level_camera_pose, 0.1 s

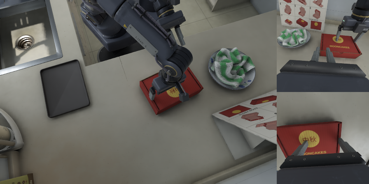R 106 676 258, -3 100 -2, -88 -4 -48, 106. L 170 625 445, 42 44 -80, -88 0 -47, 22. Base. Camera 748, 0 94 35, 100 0 0
R527669314497600498412496452106 L543656361542544420412500453022 B500500500

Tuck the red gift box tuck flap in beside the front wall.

R526670314494600497412494453106 L546654364542544421412500453022
